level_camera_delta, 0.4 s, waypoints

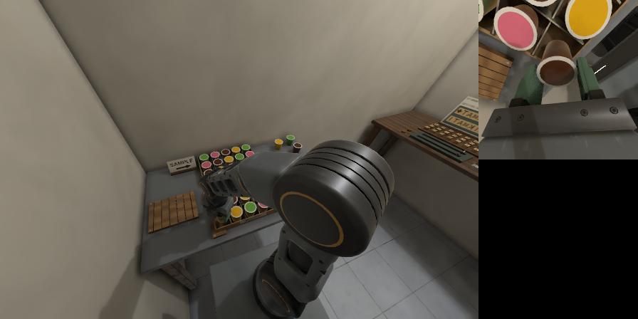R -73 564 291, 0 100 0, 90 0 -43, 50. Camera 662, 0 70 72, 100 0 0

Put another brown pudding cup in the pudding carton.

R501505500500500500498
